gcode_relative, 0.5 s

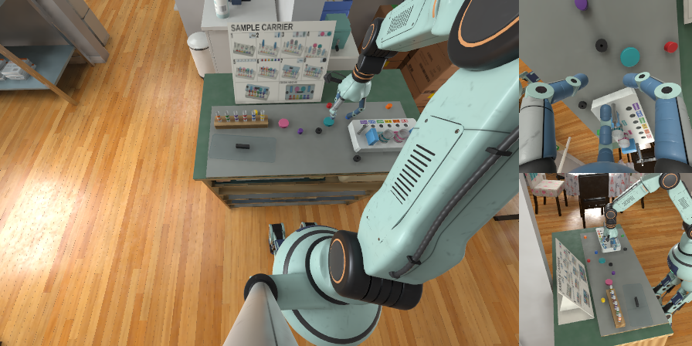R 466 -116 970, -1 -1 -100, 55 -84 1, 54, tips 0 -35 147, 30 18 147, -30 18 147. Base. Camera 29 207 1493, 36 -2 -93, -4 -100 0

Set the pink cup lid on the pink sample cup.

G91 G1 X32.8 Y111.0 Z-15.2 A-0.3 B-0.3 C1.5 S53.8
